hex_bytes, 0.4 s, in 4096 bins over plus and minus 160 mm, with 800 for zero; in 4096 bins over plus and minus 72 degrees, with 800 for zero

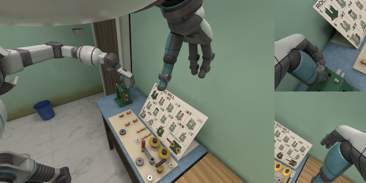R 121 155 302, 0 100 0, 83 0 55, 119, tips 21 -14 152, 30 130 154, 6 130 155. L -88 537 882, 0 100 0, -100 0 1, 16, tips 24 -40 153, 33 -77 154, 9 -76 154. Camera 721, -1 56 83, 100 1 0

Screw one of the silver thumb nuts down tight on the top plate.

7FF8008008008008000008008008008008008008008008007F87F27F57FD7F7A65FFF7F77AC7E17F182E7FB7F681F7F4
